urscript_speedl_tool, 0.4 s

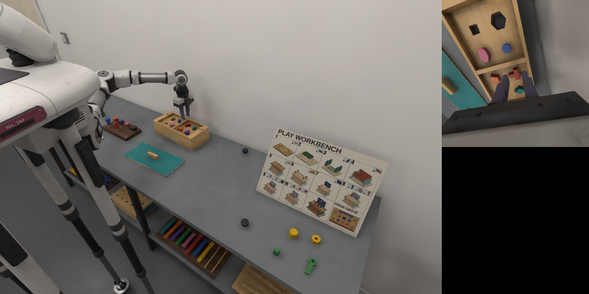R -223 697 1226, 0 100 0, 67 1 74, 27. Base. Camera 1651, -2 61 80, 100 3 0

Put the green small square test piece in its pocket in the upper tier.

speedl(in_tool([0.001, 0.002, -0.002, 0.00, -0.01, 0.00]), a=5)
rq_move(191)
set_base([-0.056, -0.149, -0.332])
